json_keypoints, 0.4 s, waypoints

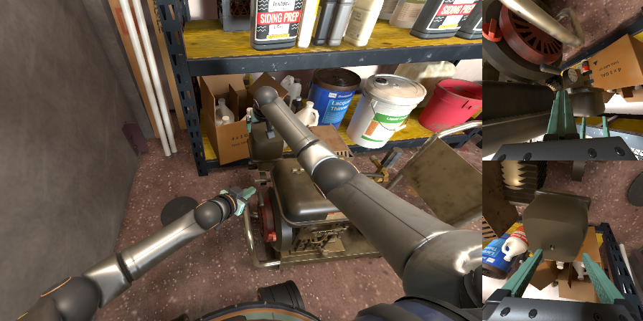R 697 -271 555, 50 -18 -85, 17 98 -11, 80. L 487 -168 463, 51 -70 -51, 81 59 0, 0. Camera 116 -22 1039, 66 -19 -73, -28 -96 0
{"right": {"points": [637.7, -248.8, 656.9, 688.9, -319.4, 560.6, 706.1, -221.7, 549.8]}, "left": {"points": [426.1, -84.5, 524.6, 495.1, -162.0, 463.5, 478.9, -173.8, 463.5]}}

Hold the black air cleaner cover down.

{"right": {"points": [635.7, -281.7, 648.9, 686.2, -343.6, 546.4, 703.2, -245.4, 544.0]}, "left": {"points": [438.6, -106.2, 511.3, 508.2, -183.6, 450.8, 491.8, -195.6, 450.7]}}
